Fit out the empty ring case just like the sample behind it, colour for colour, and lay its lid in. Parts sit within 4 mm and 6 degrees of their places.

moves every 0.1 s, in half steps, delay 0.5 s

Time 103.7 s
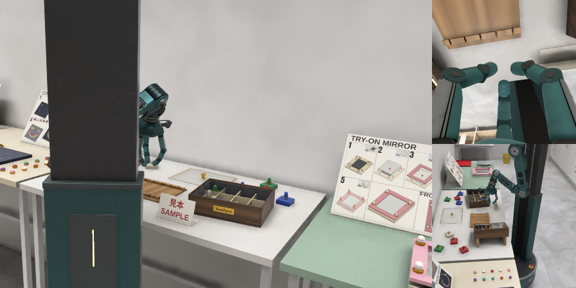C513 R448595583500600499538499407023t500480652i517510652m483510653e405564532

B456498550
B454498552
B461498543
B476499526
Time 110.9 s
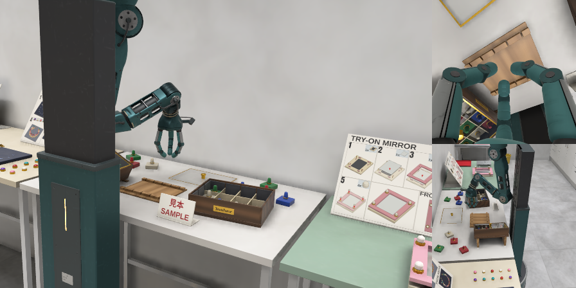C513 R460597623500600499504499400023t500480652i517510652m483510653e407564576

R438508590502476500500
R436508587502480502500
R433508585502482502500
R429508582502484502500
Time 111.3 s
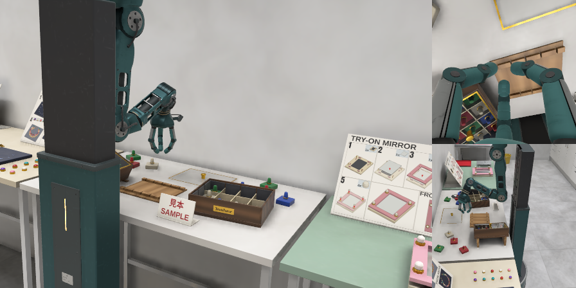C513 R450599644500600498527498404023t500480652i517510652m483510653e418566577

R425506580502488502500
R426506574502492500500
R434506565502496500500
R444506552
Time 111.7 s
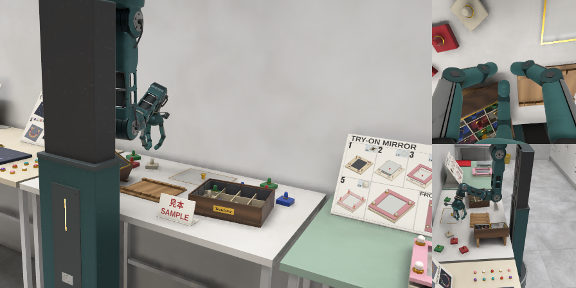C513 R438601660500600499541499409023t500480652i517510652m483510653e425566587

R460504536
R477504521
R491502509
hold
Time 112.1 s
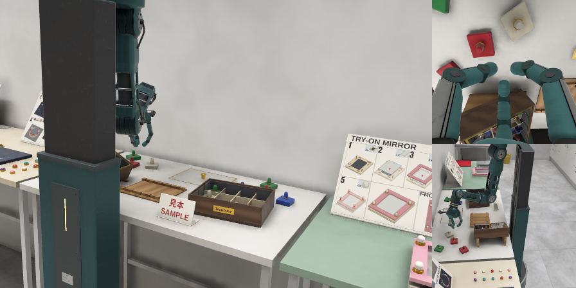C513 R423603677500600499549499413023t500480652i517510652m483510653e426565600

hold
R500500500
R500510500e500510498
R500526500e500528498
